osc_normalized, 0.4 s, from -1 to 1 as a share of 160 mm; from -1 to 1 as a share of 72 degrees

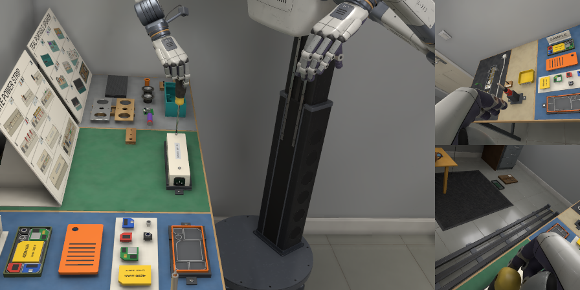R 402 -63 229, -22 2 -98, 8 100 1, 15, tips 15 26 124, 15 67 125, 6 45 63, -10 43 56, -22 41 51. L 427 454 466, 0 0 -100, -100 0 0, 96, tips 15 12 123, 21 -106 124, 4 -106 125, -13 -107 122, -28 -104 102. Base. Camera 1273 1106 846, -58 -65 -49, -78 62 10

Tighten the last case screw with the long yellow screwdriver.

[-0.002, 0.012, 0.000, -0.001, 0.001, -0.353, 0.99, 0.000, 0.000, 0.000, 0.000, 0.000, 0.000, 0.000, 0.000, 0.000, 0.000, 0.000, 0.000, 0.000, 0.000, 0.000, 0.000, 0.000, 0.000, 0.000, 0.000, 0.000, -1.00, 0.000, 0.000, 0.000, 0.000, 0.000, 0.000, 0.000, 0.000, 0.000, 0.000, 0.000, 0.000, 0.000, 0.000, 0.000, 0.000, 0.000, 0.000]
